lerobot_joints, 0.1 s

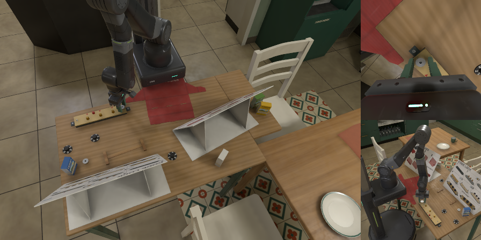R joints 43 50 119 0 10 -95, 247 -262 835, 0 0 -100, 80 -60 0, 36. Torso joints 528. Base. Camera 967 -253 1770, -49 23 -84, 36 93 4
{"j1.pos": 42.7, "j2.pos": 50.2, "j3.pos": 119.5, "j4.pos": -0.3, "j5.pos": 10.2, "j6.pos": -95.3, "grip.pos": 33, "t1.pos": 528.2, "forward.pos": 0.0, "left.pos": 0.0, "turn_left.pos": 0.0}

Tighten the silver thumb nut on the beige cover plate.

{"j1.pos": 42.7, "j2.pos": 50.1, "j3.pos": 119.5, "j4.pos": -0.1, "j5.pos": 10.4, "j6.pos": -95.4, "grip.pos": 27, "t1.pos": 528.2, "forward.pos": 0.0, "left.pos": 0.0, "turn_left.pos": 0.0}
